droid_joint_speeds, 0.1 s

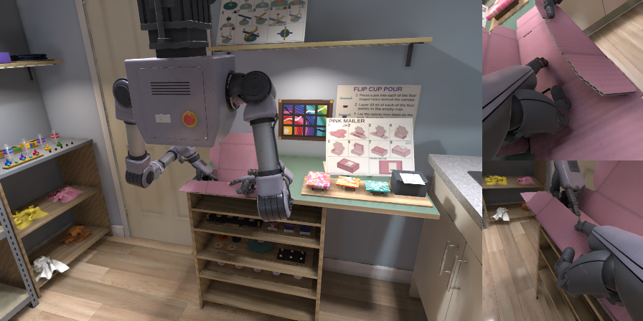R joints -25 12 113 -127 73 143, 241 -89 834, -29 31 -91, 73 68 0, 4, tips 32 76 90, 31 145 94, 5 43 74, -11 40 66, -27 37 61. L joints 1 10 93 -139 94 99, 369 148 807, -6 11 -99, -8 99 11, 4, tips 33 -77 90, 31 -150 88, 5 -43 73, -11 -40 66, -27 -37 60. Torso joints 741. Base. Camera -846 -445 1448, 89 29 -36, 29 -96 -4

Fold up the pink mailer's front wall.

[0.00, 0.00, 0.00, 0.00, 0.00, 0.00, 0.97, 0.000, 0.000, 0.000, 0.000, -0.021, 0.023, 0.000, 0.000, 0.000, 0.000, 0.000, 0.000, 0.000, 0.000, 0.000, 0.00, 0.00, 0.00, 0.00, 0.00, 0.00, 0.99, 0.000, 0.000, 0.000, 0.000, 0.000, -0.010, 0.000, 0.000, 0.000, 0.000, 0.000, 0.000, 0.000, 0.000, 0.000, 0.000, 0.000, 0.000, 0.00]
